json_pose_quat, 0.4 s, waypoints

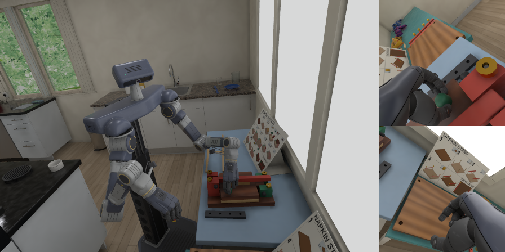R 414 -359 242, 0 0 -100, 99 17 0, 18, tips 15 24 125, 16 69 125, 7 44 74, -10 40 66, -22 39 59. L 505 5 94, 0 0 -100, -22 97 0, 20, tips 17 -33 123, 23 -67 125, 6 -70 125, -10 -40 65, -21 -39 58. Base. Camera 820 -789 887, -48 76 -43, 87 47 -13
{"right": {"position": [0.414, -0.359, 0.242], "rotation": [0.001, 0.643, 0.765, -0.001], "gripper": 0.018, "thumb": [0.015, 0.024, 0.125], "index": [0.016, 0.069, 0.125], "middle": [0.007, 0.044, 0.074], "ring": [-0.010, 0.040, 0.066], "little": [-0.022, 0.039, 0.059]}, "left": {"position": [0.505, 0.005, 0.094], "rotation": [0.001, -0.112, 0.994, -0.001], "gripper": 0.020, "thumb": [0.017, -0.033, 0.123], "index": [0.023, -0.067, 0.125], "middle": [0.006, -0.070, 0.125], "ring": [-0.010, -0.040, 0.065], "little": [-0.021, -0.039, 0.058]}, "base": [0.000, 0.000, 0.000]}

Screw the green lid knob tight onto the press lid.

{"right": {"thumb": [0.015, 0.023, 0.125], "little": [-0.021, 0.039, 0.059]}, "left": {"position": [0.507, 0.005, 0.093], "rotation": [0.000, 0.311, 0.950, 0.002], "gripper": 0.018, "thumb": [0.016, -0.033, 0.123], "middle": [0.006, -0.071, 0.125], "ring": [-0.010, -0.040, 0.064]}}
